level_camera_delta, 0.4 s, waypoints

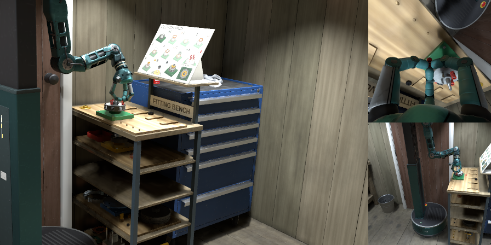R -270 444 2169, 1 100 0, -81 1 59, 8, tips 0 -12 136, 11 6 137, -11 6 137. Base. Camera 1395, 1 24 97, 100 -6 0

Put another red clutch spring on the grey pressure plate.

R469479557500520501492t500504497i492495495m508495494 B500500500
